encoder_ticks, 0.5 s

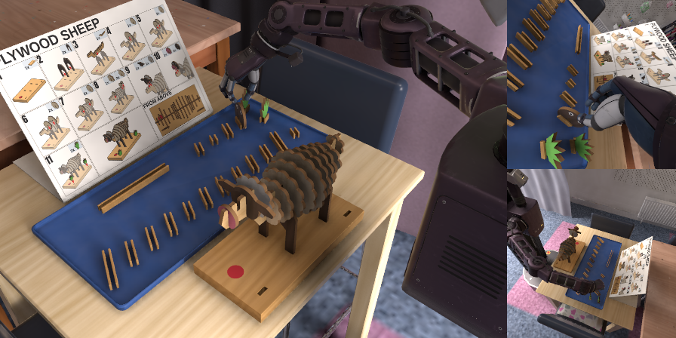R joints 91 34 -107 42 134 -54 -72, 663 -229 88, 15 -8 -98, 46 89 0, 18, tips 18 26 105, 18 55 105, 3 57 105, -8 34 55, -18 33 50. Torso joints 531. Base. Camera -8 492 712, 50 -57 -65, -75 -66 0
3082,2432,831,2531,3571,1438,1233,18,18,26,105,18,55,105,3,57,105,-8,34,55,-18,33,50,531,0,0,2048

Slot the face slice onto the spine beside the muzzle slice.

3037,2423,852,2507,3569,1454,1205,18,12,24,105,20,54,105,5,55,105,-8,34,56,-18,33,50,531,0,0,2048
